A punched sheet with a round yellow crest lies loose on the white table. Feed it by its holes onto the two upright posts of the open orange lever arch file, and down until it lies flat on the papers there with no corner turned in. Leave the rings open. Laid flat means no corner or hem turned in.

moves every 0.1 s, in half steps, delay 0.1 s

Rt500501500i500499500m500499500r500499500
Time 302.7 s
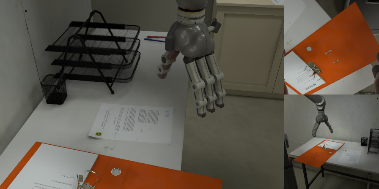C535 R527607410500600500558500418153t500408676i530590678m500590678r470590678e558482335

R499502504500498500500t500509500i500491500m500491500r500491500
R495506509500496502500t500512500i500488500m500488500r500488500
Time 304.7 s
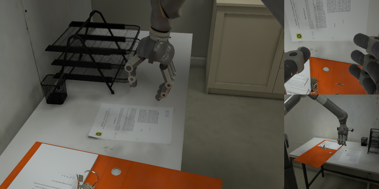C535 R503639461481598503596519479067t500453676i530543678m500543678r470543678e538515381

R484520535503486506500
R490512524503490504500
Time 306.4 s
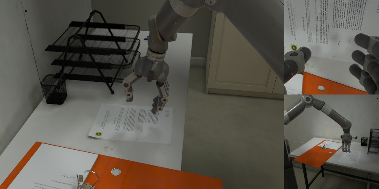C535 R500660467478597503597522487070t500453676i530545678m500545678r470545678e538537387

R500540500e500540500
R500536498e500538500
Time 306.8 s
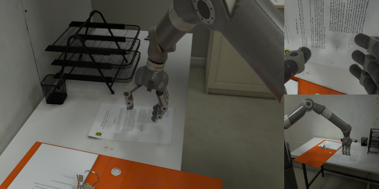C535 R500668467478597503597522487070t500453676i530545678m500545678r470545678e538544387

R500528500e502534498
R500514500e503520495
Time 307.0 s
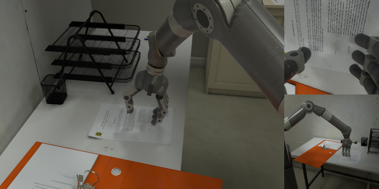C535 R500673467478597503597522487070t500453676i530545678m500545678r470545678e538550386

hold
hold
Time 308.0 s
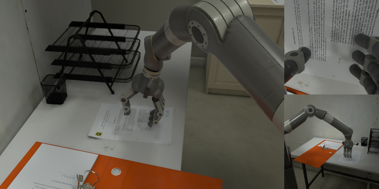C535 R496676471478598503597522487070t500453676i530545678m500545678r470545678e537556388

R495520507
R500514502
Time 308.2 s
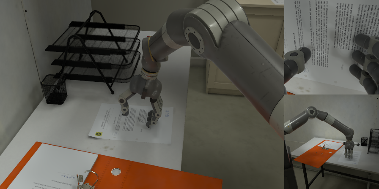C535 R495679473478598503597522488070t500453676i530545678m500545678r470545678e536560391

R502508500
R516504497
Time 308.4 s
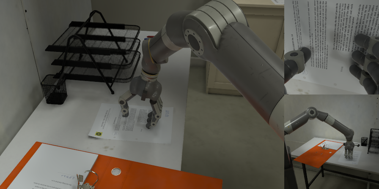C535 R495680473478598503597522487069t500453676i530545678m500545678r470545678e536560391

R532504495
R549504492
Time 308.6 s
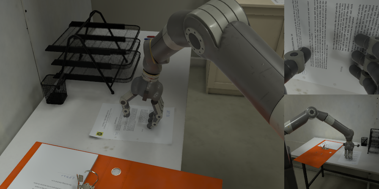C535 R497680473478598503597522487069t500453676i530545678m500545678r470545678e536560391

R561504490
R569504488
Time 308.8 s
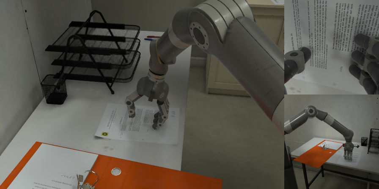C535 R505680471478598503597522488069t500453676i530545678m500545678r470544678e540556391

R571504488
R569504488r500502500
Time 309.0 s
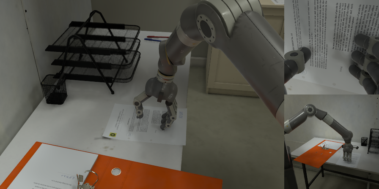C535 R510680471478597503597522487069t500453676i530545678m500545678r470544678e541554391

R563504487m500502500
R547504490m500502501r500503501
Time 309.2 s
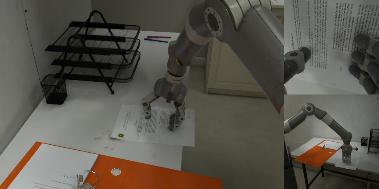C535 R519680469478597503597522488069t500453676i530545678m500545678r470544678e546550391

R532504495i500502501
R516504497m500503501r500503501
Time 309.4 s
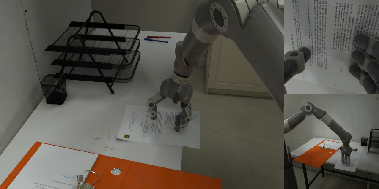C535 R522680469478597503597522487069t500453676i530545678m500545678r470545678e548549391

hold
Rr500503500
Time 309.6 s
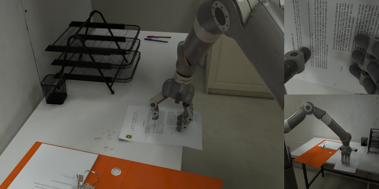C535 R523680469478598503597522487069t500453676i530545678m500545678r470545678e548549391

hold
R502504498i500502500
R504500497
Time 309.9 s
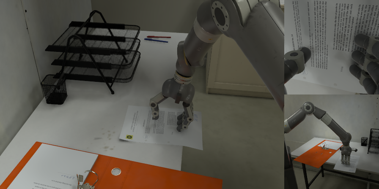C535 R523680469478598503597522487070t500453676i530545678m500545678r470546678e548549391

R506494497t500504500i500496500m500497500r500497500
R517486491501504506500t500512500i500488500m500488500r500488500
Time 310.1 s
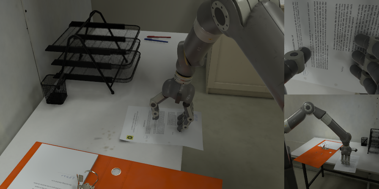C535 R523680468478598503597522487071t500453676i530546678m500546679r470547678e548548391

R532482482504508511500t500512500
R550486471505512517500t500511500i500489500m500488500r500488500
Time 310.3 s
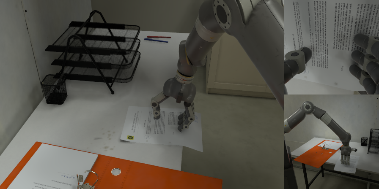C535 R526678467476597504596525486058t500458676i530539679m500540679r470540678e552544390

R562494461506518523500t500503499i500498499m500498499r500499499
R570500458508520525500t500504499i500497499m500497499r500498499e583458496
